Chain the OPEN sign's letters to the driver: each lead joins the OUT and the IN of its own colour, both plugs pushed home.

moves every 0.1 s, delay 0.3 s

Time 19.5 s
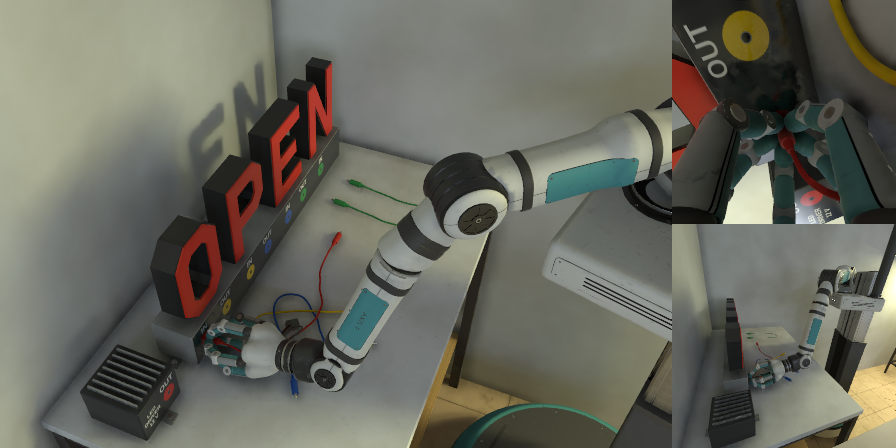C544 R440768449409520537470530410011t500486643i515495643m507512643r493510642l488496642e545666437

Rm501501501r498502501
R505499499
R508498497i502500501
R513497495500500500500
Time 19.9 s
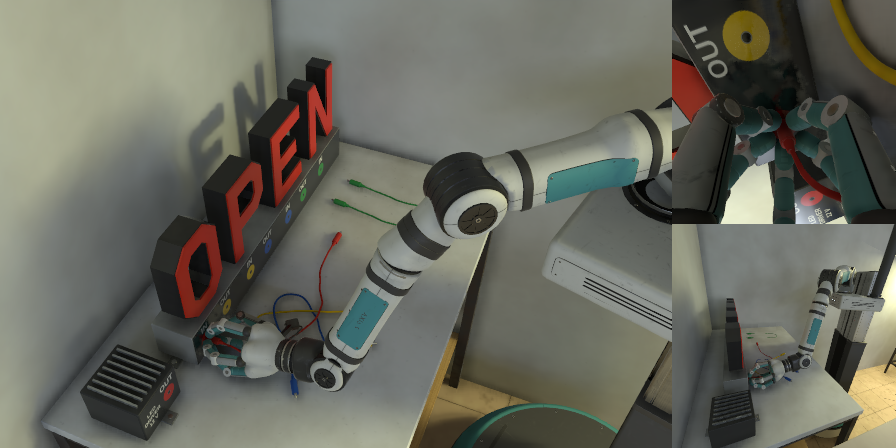C544 R440768449409520537470530410019t500482643i517494643m510515643r491513642l485495642e545666437

R517495493
R518486493t500499501m500501501r500501501
R519478495499501500500t500496502i503499502m502503502r498503502l496499502
R518477502492502497500t500495502i504499502m503504502r497504503l495498503
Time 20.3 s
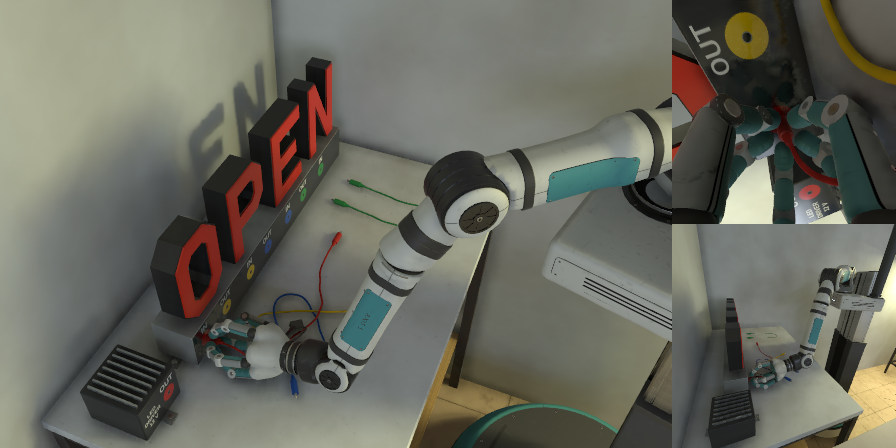C544 R443768447409521537470530409021t500481643i519493644m510515644r490514643l483494643e545664436

R517480512485504495500t500495502i504499502m504504502r497504502l494498503
R518483522481506493500r497503502
R520485528479509491500t500498501i502500501r498502501
R522486533479512489500r499502501l498500501
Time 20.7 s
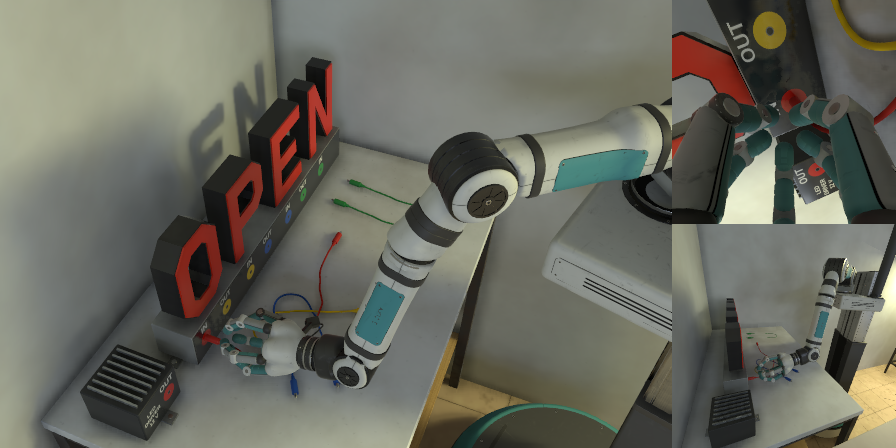C544 R451761446410524537470526408027t500478645i521493645m512518645r488517645l480494644e545651433

R522488537479514487500
R521491539481517485500
R520493539483518484500
R518495533484516485500
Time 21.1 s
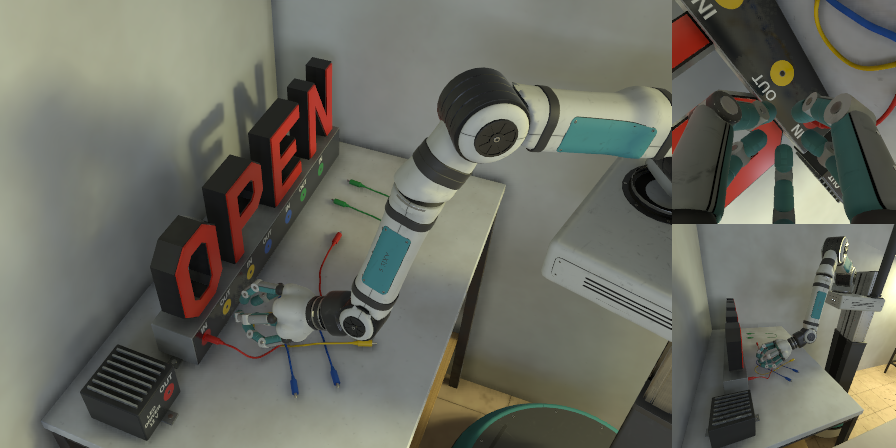C544 R459755457420547537459502409034t500475646i524492646m514520646r486520646l477492646e547631441

R515496528484513486500
R512496524484511489500
R510497521484509493500
R511498522484509496500
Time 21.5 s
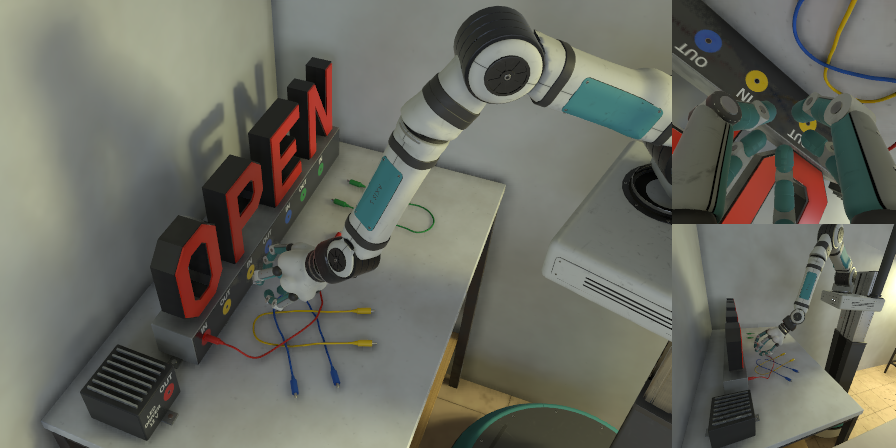C544 R469753474443573538437491423034t500475647i524492647m515520646r486520647l476493647e551617453

R513498526485511498500
R517498532488514500500t500503500i498501500m499498500r501498500l503501500
R522500541491518500500t500505498i493502497m496495497r504494497l507502497
R524501545495520499500t500501500i499500500m500499500r500499500l501500500
